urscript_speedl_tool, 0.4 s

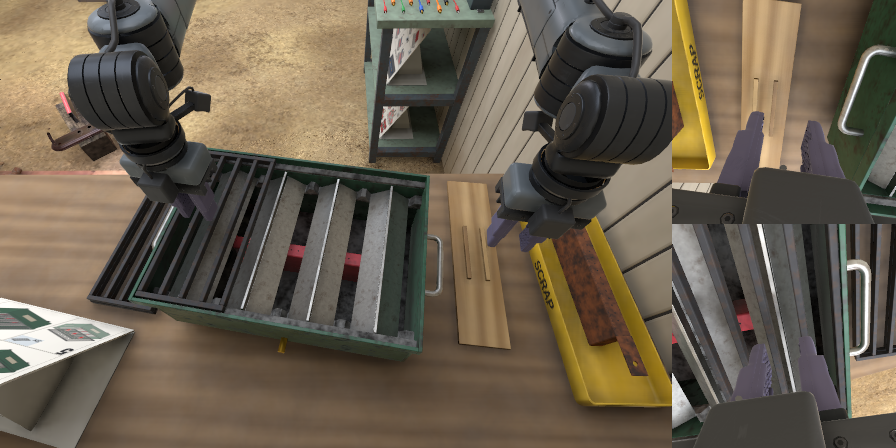R -215 427 287, 0 100 0, -98 0 17, 26. L 239 417 228, 0 100 -1, -98 0 18, 34. Base. Camera 640, -1 86 51, 100 1 0

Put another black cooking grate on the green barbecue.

speedl(in_tool([0.033, 0.215, -0.037, -0.01, 0.02, 0.00]), a=5) # right
rq_move(185) # right
speedl(in_tool([0.000, 0.000, 0.000, 0.00, 0.00, 0.00]), a=5) # left
rq_move(163) # left
set_base([0.000, 0.000, 0.000])
